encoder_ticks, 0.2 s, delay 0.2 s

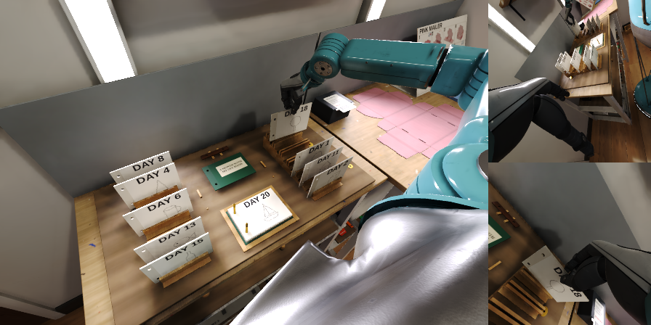R joints 92 91 -94 102 63 -54 29, 449 -557 991, -7 -16 -98, 98 -20 -3, 0, tips 16 41 124, 21 55 125, 5 53 124. L joints 60 95 -52 124 114 -59 -36, 361 330 1055, 0 0 -100, -49 87 0, 96, tips 15 12 123, 21 -106 124, 4 -106 125. Torso joints 334. Base. Head -42 48. Camera 117 -53 1388, 50 -45 -74, -67 -74 0
3098,3084,973,3206,2765,1435,2378,0,16,41,124,21,55,125,5,53,124,2727,3124,1459,3455,3346,1380,1635,96,15,12,123,21,-106,124,4,-106,125,334,0,0,2048,1567,2590

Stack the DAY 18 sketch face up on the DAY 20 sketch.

3225,2949,1019,3108,2913,1110,2291,0,16,56,117,20,46,121,5,46,121,2725,3124,1457,3455,3346,1382,1633,96,15,12,123,21,-106,124,4,-106,125,335,0,0,2048,1567,2590
